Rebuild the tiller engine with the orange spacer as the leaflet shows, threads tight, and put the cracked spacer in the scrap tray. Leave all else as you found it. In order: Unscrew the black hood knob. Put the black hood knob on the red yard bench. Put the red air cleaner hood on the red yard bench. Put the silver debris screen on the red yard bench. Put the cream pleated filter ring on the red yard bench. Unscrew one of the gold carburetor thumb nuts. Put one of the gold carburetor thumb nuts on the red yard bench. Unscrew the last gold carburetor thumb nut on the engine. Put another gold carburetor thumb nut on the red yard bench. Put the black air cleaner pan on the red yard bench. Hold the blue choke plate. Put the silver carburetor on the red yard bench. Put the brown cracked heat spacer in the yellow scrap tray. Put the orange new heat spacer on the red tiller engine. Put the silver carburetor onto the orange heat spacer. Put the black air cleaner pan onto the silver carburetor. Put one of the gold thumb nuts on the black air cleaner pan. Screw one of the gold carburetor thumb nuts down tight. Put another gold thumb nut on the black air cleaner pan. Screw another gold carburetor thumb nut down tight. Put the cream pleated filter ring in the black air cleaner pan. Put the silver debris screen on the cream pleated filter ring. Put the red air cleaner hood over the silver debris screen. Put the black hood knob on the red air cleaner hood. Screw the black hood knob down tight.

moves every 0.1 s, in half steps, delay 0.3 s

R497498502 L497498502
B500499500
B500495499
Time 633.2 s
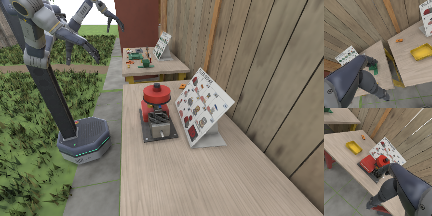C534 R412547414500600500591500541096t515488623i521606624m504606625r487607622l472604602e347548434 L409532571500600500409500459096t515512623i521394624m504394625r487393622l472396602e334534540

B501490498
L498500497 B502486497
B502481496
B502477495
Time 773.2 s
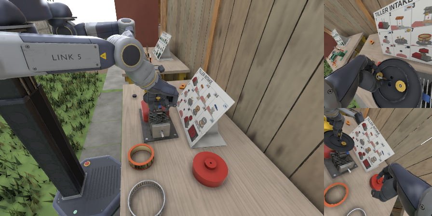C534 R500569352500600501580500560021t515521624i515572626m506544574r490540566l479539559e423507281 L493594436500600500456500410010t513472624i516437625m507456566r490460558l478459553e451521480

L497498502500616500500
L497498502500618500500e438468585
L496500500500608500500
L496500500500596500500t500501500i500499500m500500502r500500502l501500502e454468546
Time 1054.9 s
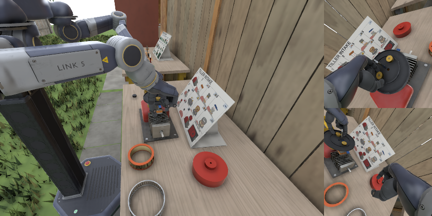C534 R500569352500600500580500560021t514521625i516572625m507543574r490541566l478539560e424517280 L492595436499600500403499522014t516473624i515431625m506456563r490459557l478458551e433513509

L497500499503392501500t500494500i500505500
L497500499501400502500i500505500e546528416
L496500500501440502500t500496499i500504499m500499500
L496500500503488501500t500490497i501511497m500500498r500499498l500500499
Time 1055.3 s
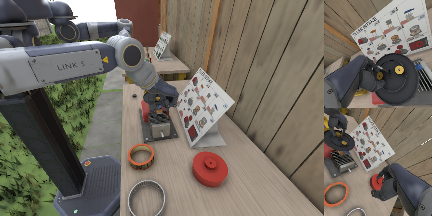C534 R500569352500600500580500560021t514521625i516572625m507543574r490541566l478539560e424517281 L492594436501600499415500447013t515473625i515433626m506457573r490460565l479461557e444522496

L495500503500518500500t501483494i502517494m500500497r500500497l500500497
L497498502500534500500t502482494i503519494m500500497r500500497
L497498502500550500500t500482494i503519494m500500497r500500497l501499497
L498498501500562500500m500500497r500500497e475476547
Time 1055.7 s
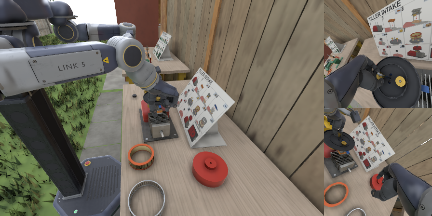C534 R500569352500600500580500560021t514521625i516573625m507543574r490541566l478539560e424517281 L492595436500600500437500422008t515469624i515435625m506457573r490460565l479461559e449526486

L498498501500568500500i503519493m500500497r500500497l501499498
L497498499500570500500t498482494m500500497r500500497l500500498
L497498502500570500500e459480555
L496498505500568500500t496483494m500500497r499499497l500500498
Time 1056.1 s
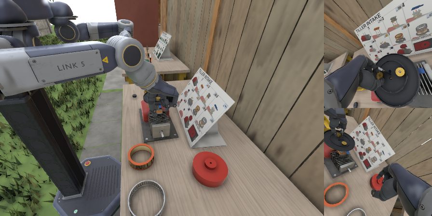C534 R500569352500600500580500560021t514521625i516572625m507543574r490541566l478539560e424517281 L492595436500600500412500453008t518469624i515435625m507457569r491460561l479460555e445523494

L496498505500568500500e462476541
L496498505498568501500
L496500505498568501500t492483494i503519493m500499498r500499499l500499499e474466522
L498498504497562499500
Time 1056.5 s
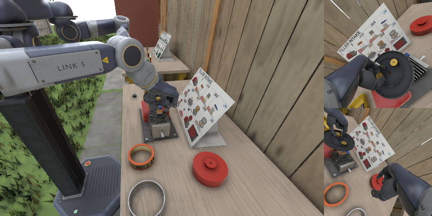C534 R500569352500600500580500560021t514521625i516572625m507543574r490541566l478539560e424517280 L492595435500600501400500503006t521467624i515436625m507456566r490459558l479459553e438519504

L497498502497538499500
Lt494485495m500499499r500498499
hold
hold
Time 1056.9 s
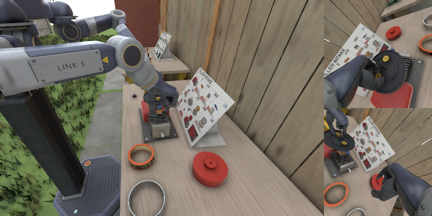C534 R500569352500600500580500560021t514521625i516572625m507543574r490541566l478539560e424517280 L492595435500600500413500549005t519466623i515437624m507456563r490459557l478458552e432512510

L498500504500500500500t493487495i503518494
hold
hold
hold
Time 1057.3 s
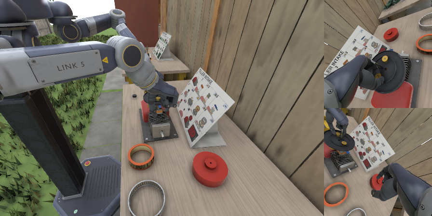C534 R500569352500600500580500560021t514521625i516572625m507543574r490541566l478539560e424517281 L491595435500600499414500551005t519465624i515437624m507455563r490457556l478458551e431511510

L501498509500494500500t495489496i503515495
L503498512502486499500t498495498i501506498
L502500511503456501500t500501500i500499500e506544501
L502500511501424502500t499501500i499498500
L504500509500408500500t499503500i499498500
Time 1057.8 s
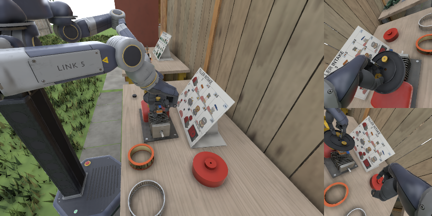C534 R500569352500600500580500560021t514521625i516572625m507543574r490541566l478539560e424517281 L491595434500600499413500550005t517466624i516438625m507455562r490457556l478458551e431511510

L503500508502402499500t500503500i500498500e551538446
L499498503502402499500e559528426
L500498500502402499500t498498500i500502500m499502512r500503510l501503508
L499498498500402500500t499489498i501510498m500502510r500503508l501502507e550532418
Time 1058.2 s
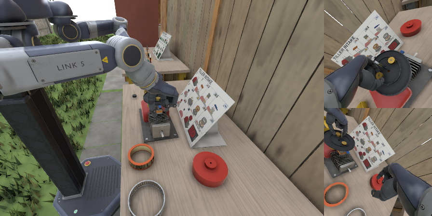C534 R500569352500600500580500560021t514521625i516572625m507543574r490541566l478539560e424517281 L492595436499600500400499505010t518469624i515433625m507455562r490457556l478458551e435521507

L497500499500408500500t500481495i502516496m500500504r500501503l500500502
L496500500502446499500t502480494i502516495m500500497r500500497l500500497
L497500502503488501500t504480493i502517494l501500498
L497500502501516502500t506481494m500500497r500500497l501499498e498486508
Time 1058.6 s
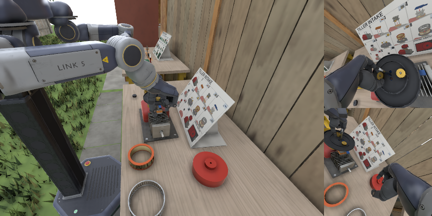C534 R500569352500600500580500560021t514521625i516572625m507543574r490541566l478539560e424517281 L492595436500600499423499437009t515470624i516435625m506457571r490460563l479461557e446528492

L497498502500534500500m500500497r500499497l500499498
L497498502500550500500t506481494m500500497l500500498
L498498501500562500500m500500497r500499498l500500498e474482548
L498500501500566500500
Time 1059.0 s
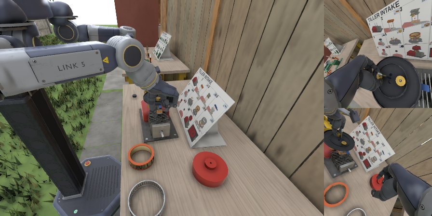C534 R500569352500600500580500560021t514521625i516572625m507543574r490541566l478539560e424517281 L492595436500600500435500424007t512468624i515436625m506457568r490460560l479460555e448529487

L497500499497568499500e462482555
L499498498497570499500t497481493m500499499r499499499l500499499
L498498497500570500500e461482547
L498500497500570500500t493482494m500499499r499499499l500499499e465478542
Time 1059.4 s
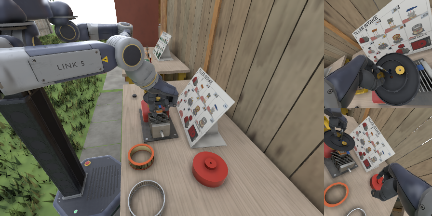C534 R500569352500600500580500560021t514521625i516572625m507543574r490541566l478539560e424517281 L492595436500600501409500459007t519468624i515436625m507457564r490459557l479460552e443526497

L498500497498570501500
L497500499498566501500t491483494i503519494e473468525
L498500504499560498500
L500498507499538498500
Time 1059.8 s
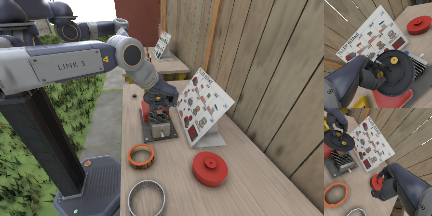C534 R500569352500600500580500560021t514521625i516572625m507543574r490541566l478539560e424517281 L492595436500600501401500510007t522467624i515435625m507456563r490458556l478459551e434521508

L503498512
Lt494488495i503513495
Lt493489496i502512496
L498500501500500500500t493490496i502511496
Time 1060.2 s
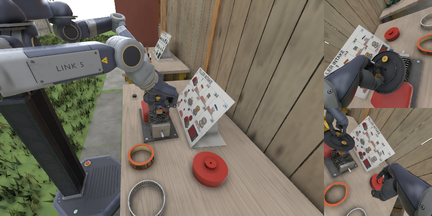C534 R500569351500600500580500560021t514521625i516572625m507543574r490541566l478539560e424517280 L491595434500600500413500550003t519465623i515438624m507455563r490457556l478458551e431515511

hold
L499498506
Li501509497
L498498501500500500500
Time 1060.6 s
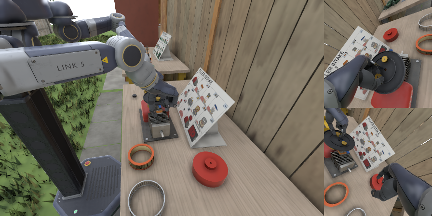C534 R500569352500600500580500560021t514521625i516572625m507543574r490541566l478539560e424517281 L491595434500600499414500551003t518465623i516439624m507455563r490457556l478458551e430516511

hold
hold
hold
L498498501500500500500
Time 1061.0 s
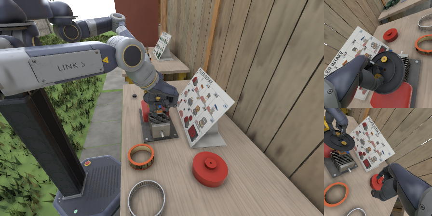C534 R500569352500600500580500560021t514521625i516572625m507543574r490541566l478539560e424517281 L491595434499600499414500551003t517465623i516439624m507455563r490457556l478458551e430516511

hold
hold
hold
hold
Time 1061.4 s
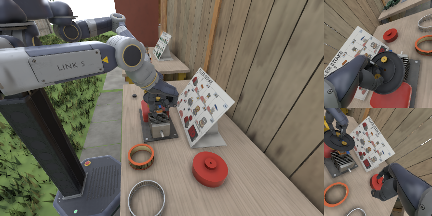C534 R500569352500600500580500560021t514521625i516572625m507543574r490541566l478539560e424517281 L491595434499600498414500551003t516465623i516440624m507455563r490457556l478458551e430516511

Lt497494498i501505498
Lt500499500i500501500
Lt500501500i500499500
Lt500502500i500497500
Lt499503500i500496500
L496500500t499509500i500492501m500501502r500501502l500501501
Lt498511500i499491501m500501506r500501504l500502504
Lt498508500i499493501m500502507l500501503
Lm500500506r500501506l501501505
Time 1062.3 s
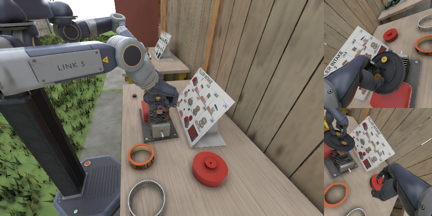C534 R500569352500600500580500560021t514521625i516572625m507543574r490541566l478539560e424517281 L491594434499600498414500551008t517468624i516436624m507455563r490457556l478458551e430516511

Lt500501501i500500501m500499505l501500503
L500494504502498499500t500506501i500495501m500499504r500501505l500500503
L505482511503498498500i500495500r500500502l500500502
R497498507t501504499i500498500 L503464512r500500502
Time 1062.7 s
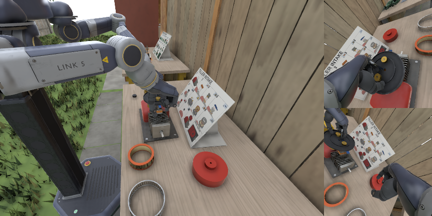C534 R500569352500600500580500560021t514521625i516573625m507543574r490541566l478539560e424517281 L491595434499600498414500551021t515478624i515427625m507457570r490459561l478460555e430516511

R496498519t501509498i500493499m500500499r500500499l501500499 L500448507i500498500l501500501
R494500539500496500500t501503500i500498500m499500500r500499500l501500500 L498438504i500499500e492458498
R493500559500494500500t500498500 L498434501l501501501e490456499
R493500578500492500500m500500501 L498438504e487466501
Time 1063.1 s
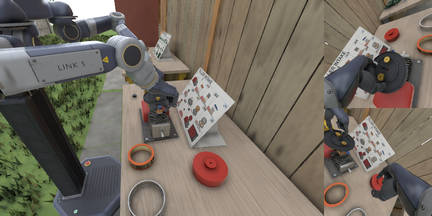C534 R500569352500600500580500560020t514522625i516572625m507543574r490541566l478539560e424517281 L492591435500600500414500550029t515484625i515423625m507456574r490460565l478460558e430513512

R493500597499488498500i499501500 L494450509e483474506
R491500608499484498500 L490462521500498500500e476490515
R490500614500484500500 L484472541500496500500e463516531
R490502614500484500500 L475482564500494500500e444534546
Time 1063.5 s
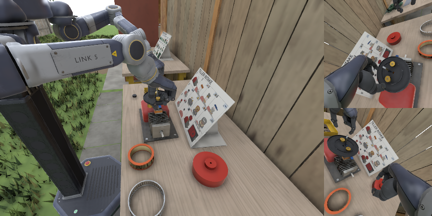C534 R499570365499600500577500564017t515524624i516570625m506543574r490540566l479539559e433515284 L492577436500600500414500550030t515484625i515422625m507456574r490460566l479461559e427504512

R490500614502482499500 L466490581500490500500e430538547
R489500609502484499500 L463494590500486500500
R489502602502486499500e563502579 L461496594500486500500
R492506588502490499500e551502572 L461496594500486500500
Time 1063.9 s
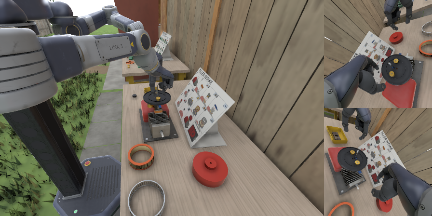C534 R498570389499600499569501573018t515523624i515570625m506543574r490540566l479539559e452513297 L489571444500600500412500548030t515484625i515422625m507456574r490460566l479461560e418506519

R493512571502492499500e539508565 L461498594501484502500
R493524552 L462498593501484502500
R497536528500498500500 L463496590500486500500
R498550508 L466496581500488500500
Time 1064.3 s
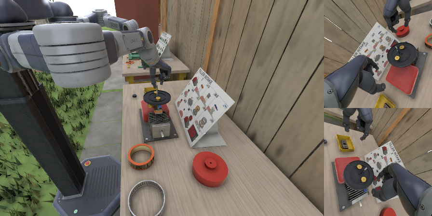C534 R496571412500600500561500579018t515523624i515570625m506543574r490540566l479539559e466514313 L481570465501600500408501538030t515484625i515422625m507456574r490460566l479461560e398509527

R498564501e504534507 L472498571501490502500e441504500
R499568498e502534503 L476498558501492502500
R498558497 L480496546500494500500
R496544498 L485498536500496500500
